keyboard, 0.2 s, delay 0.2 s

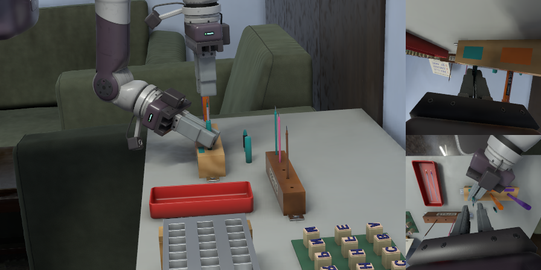R -11 302 1213, 0 100 0, -23 0 97, 20. L -10 398 1212, 82 43 -37, 41 0 91, 9. Base. Camera 466, -2 31 95, 100 6 0

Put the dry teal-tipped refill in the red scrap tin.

R> f6 L> x9
